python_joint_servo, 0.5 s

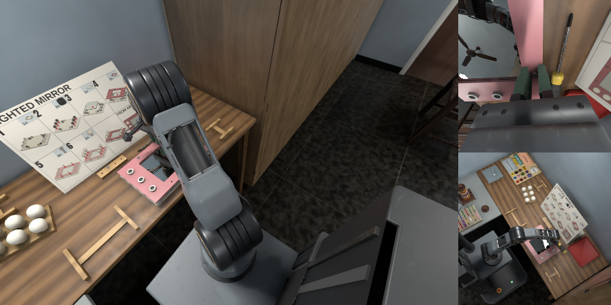R joints 21 39 93 1 49 -118, 528 -174 833, -1 1 -100, 99 12 0, 15. Torso joints 435. Base. Head -55 53. Camera -17 106 1454, 35 -50 -80, -82 -57 0
arm.servo_j([0.359, 0.686, 1.615, 0.013, 0.851, -2.057])
arm.gripper.move(0.015)
torso.move(0.435)
base.move(0.000, 0.000, 0.000)
head.move(-0.959, 0.921)

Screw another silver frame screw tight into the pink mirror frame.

arm.servo_j([0.358, 0.683, 1.618, 0.010, 0.847, -2.946])
arm.gripper.move(0.000)
head.move(-0.957, 0.921)
